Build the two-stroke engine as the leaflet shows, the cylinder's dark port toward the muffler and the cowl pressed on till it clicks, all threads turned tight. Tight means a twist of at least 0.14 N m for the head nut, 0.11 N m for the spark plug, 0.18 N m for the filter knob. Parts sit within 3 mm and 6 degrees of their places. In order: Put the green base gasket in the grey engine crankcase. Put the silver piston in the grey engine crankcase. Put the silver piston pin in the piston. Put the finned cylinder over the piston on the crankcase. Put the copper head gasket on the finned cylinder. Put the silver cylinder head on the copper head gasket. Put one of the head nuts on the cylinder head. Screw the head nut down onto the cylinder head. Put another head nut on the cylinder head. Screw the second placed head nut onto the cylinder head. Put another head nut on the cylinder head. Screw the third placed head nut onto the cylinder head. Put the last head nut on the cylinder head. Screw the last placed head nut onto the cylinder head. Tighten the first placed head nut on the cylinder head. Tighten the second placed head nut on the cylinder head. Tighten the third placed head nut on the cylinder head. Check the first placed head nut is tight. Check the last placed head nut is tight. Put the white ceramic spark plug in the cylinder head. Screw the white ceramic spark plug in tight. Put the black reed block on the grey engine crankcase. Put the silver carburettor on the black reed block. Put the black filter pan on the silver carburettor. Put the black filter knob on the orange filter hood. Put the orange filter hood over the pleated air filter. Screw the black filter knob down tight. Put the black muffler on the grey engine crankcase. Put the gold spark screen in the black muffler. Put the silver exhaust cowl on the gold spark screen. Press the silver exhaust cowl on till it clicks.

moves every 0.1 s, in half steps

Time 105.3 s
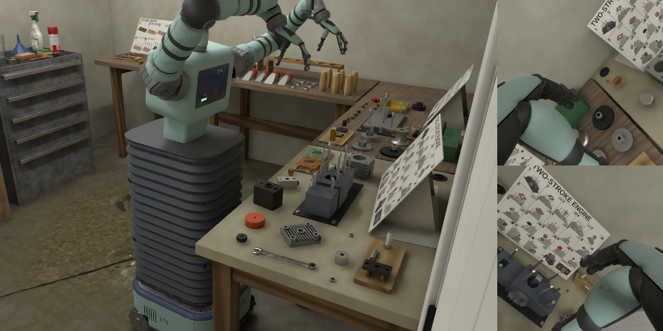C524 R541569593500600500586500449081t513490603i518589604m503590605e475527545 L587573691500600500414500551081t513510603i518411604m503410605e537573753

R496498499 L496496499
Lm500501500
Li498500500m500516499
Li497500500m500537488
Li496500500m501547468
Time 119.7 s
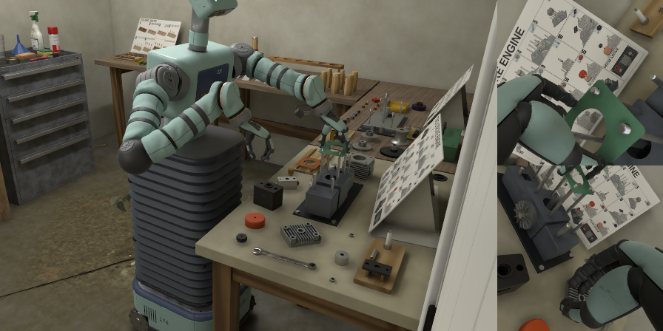C524 R516626546500600500599500490016t513526603i518553605m504556605e435616517 L576627569507599511412501547050t513504605i512420605m506462552e562601648

hold
Lt501461497
R501498504
Ri500501500 L499510504
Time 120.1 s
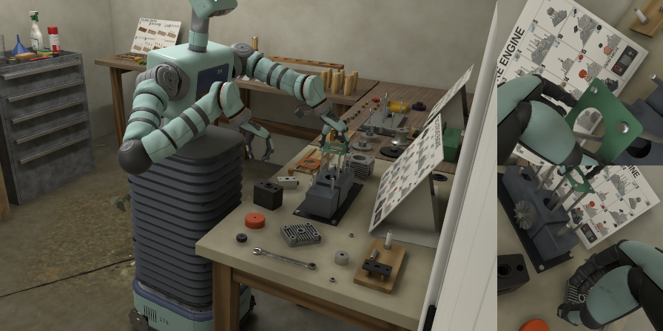C524 R516626546500600500599500490022t512522605i518556605m504557605e435616517 L576627569507599511412501547050t513503605i512420605m506462552e562601648

L499534504
L499550504
L499554504
L499550502
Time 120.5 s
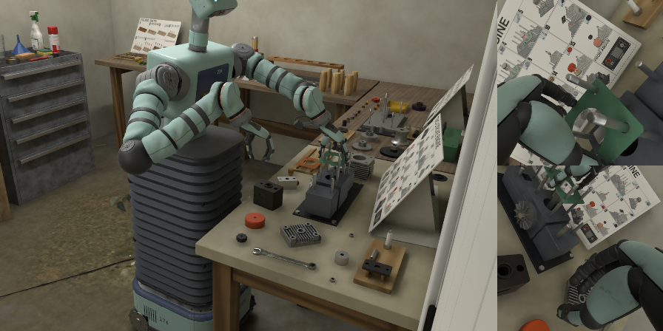C524 R516626546500600500599500490023t512521605i518557605m504557605e435616517 L576637569507599511412501547050t513503605i512420605m506462552e561606649

L499546504
L499536504500500500500
L499526504
L499514502
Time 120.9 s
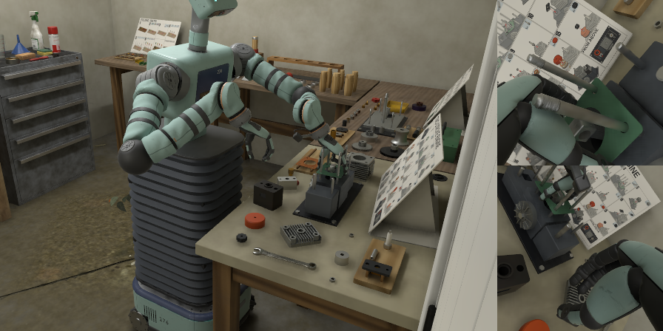C524 R516626546500600500599500490023t512521605i518557605m504557605e435616517 L576646569507599511412501547050t513503605i512420605m506462552e559611650

hold
hold
hold
L499496504500498500500t500480501i501518501
Lt501500500i500501500
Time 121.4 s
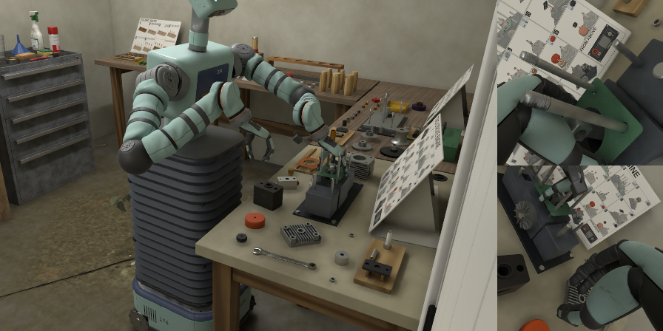C524 R516626546500600500599500490023t512521605i518557605m504557605e435616517 L576647569506599511411501546050t513504605i512420605m506462552e559611650

Lt500501500i500499500
Lt500501500i500499500
Lt500501500i500499500
Lt500502500i500498500
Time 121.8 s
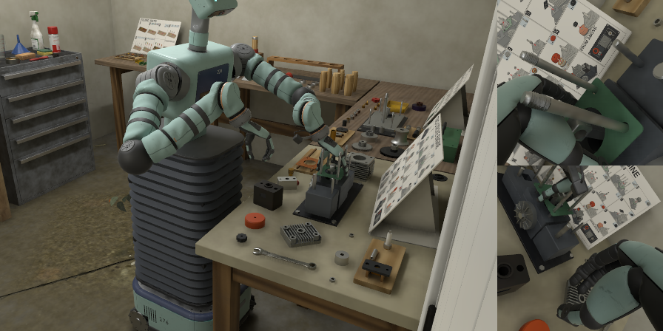C524 R516626546500600500599500490023t512521605i518557605m504557605e435616517 L576647569506599511411500546055t513507604i512417605m506462552e559611650

L499498504500498500500t500504499i500494499m500501504
Lm500502506
Lm500501507
L499496502
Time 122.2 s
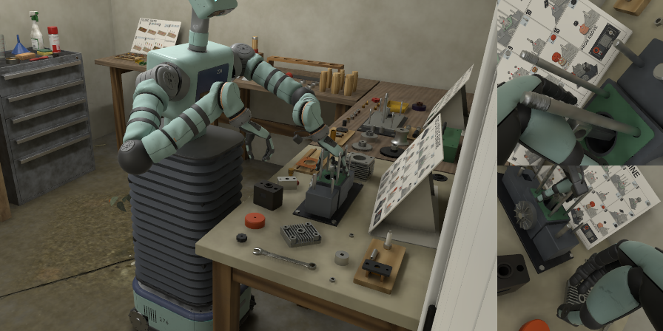C524 R516626546500600500599500490023t512521605i518557605m504557605e435616517 L576647569506599511411500545060t513510603i512411604m506464557e559611650

Lm500499505
R499496502 L499484504m499499505
L499460504
L499446502
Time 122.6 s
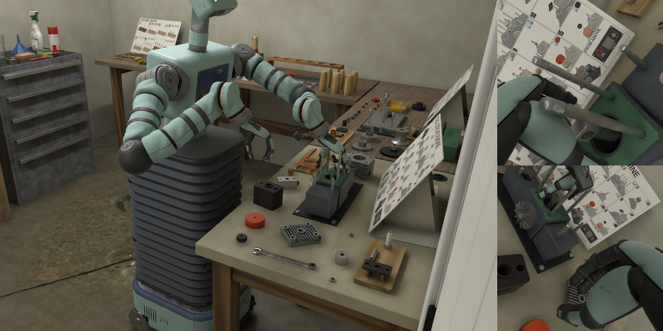C524 R516626546500600500599500490023t512521605i518557605m504557605e435616517 L576643569506599511411500545061t513510603i512411604m505463563e560609650

L498442501
L497448503m500500499
L499456504
L499472504
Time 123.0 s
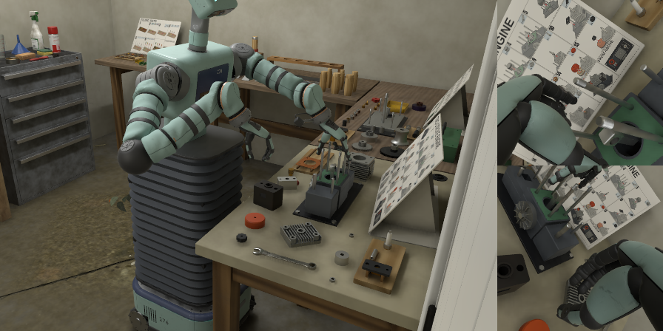C524 R516626546500600500599500490023t512521605i518557605m504557605e435616517 L576632569506599511411500545061t513510603i512411604m505463562e560605648

hold
L499494502
hold
hold
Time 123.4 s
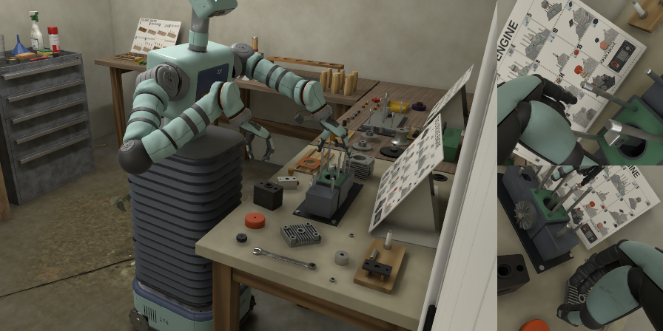C524 R516626546500600500599500490023t512521605i518557605m504557605e435616517 L576631569506599511411500545061t513510603i512411604m505463562e561604648

L499498504i501500500m500501501
Li502500500m500499511
Li504500500m499490529
Li504499500m499465540
Lm499454530
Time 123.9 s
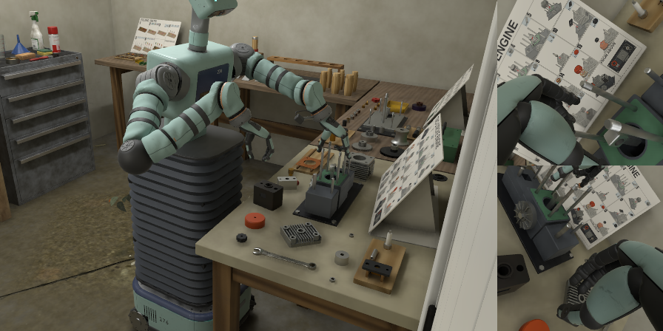C524 R516626546500600500599500490023t512521605i518557605m504557605e435616517 L576631569506599511411500545064t513510603i516414605m504454591e561604648

Li502497499m500458514
Lm500475502
hold
hold
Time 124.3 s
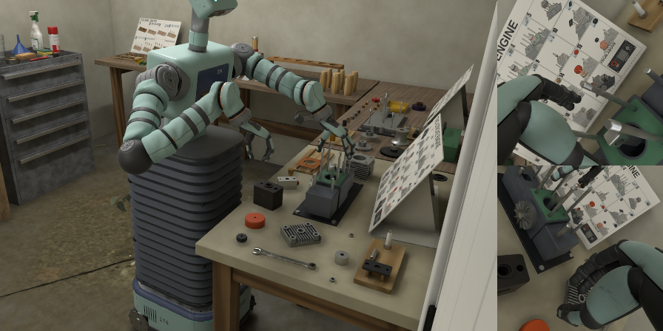C524 R516626546500600500599500490023t512521605i518557605m504557605e435616517 L576631569506599511411500545081t513511603i518413605m504412605e561604648

hold
L503462511t500494501i500501500m500502500e508478500
L510430522499496502500t500488501i500506500m500508500e515464507
L524444551498490501500t500486501i500510500m500512500e524478530
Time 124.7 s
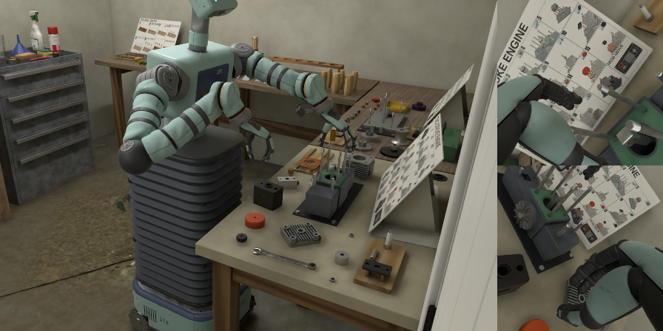C524 R516626546500600500599500490023t512521605i518557605m504557605e435616517 L577623571506599511410500544078t513505604i517416606m504414605e562600649

L539474579498486501500t499493500i500509499m500512500
L547508592498482501500t499495500i500502499m500505500
L547530592495482503500i500499500
L545540591496482501500t500491500i500504500m500502500
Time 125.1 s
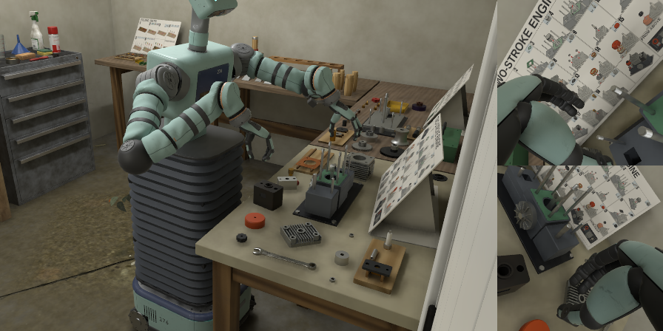C524 R516626546500600500599500490023t512521605i518557605m504557605e435616517 L587624589504600508406501533060t512496604i517423605m504424605e569603665

L543542591498482501500t500499500i500503500
L544542589498482501500t500495500i500504500
L546542589498482501500t500503500i501500500
L546542589498484501500m500501500
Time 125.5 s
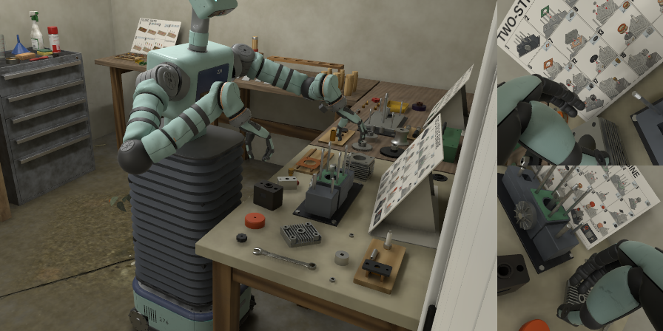C524 R516626546500600500599500490023t512521605i518557605m504557605e435616517 L597634609502600506402501520053t512492604i518427605m504426605e571609684

L544540589498484501500
L544542589498482501500
L545542587498482501500i499500500
L543542586498484499500
